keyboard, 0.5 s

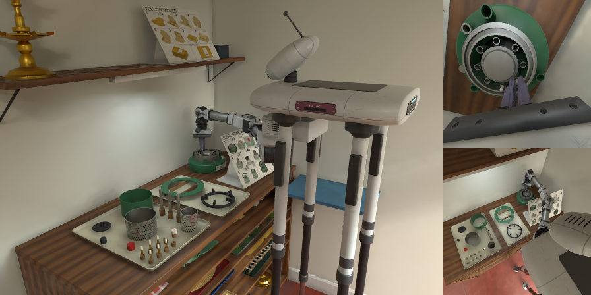R -128 641 1950, 0 100 -1, -100 0 1, 6. Base. Camera 1613, -1 31 95, 100 2 0

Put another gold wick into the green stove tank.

> x6
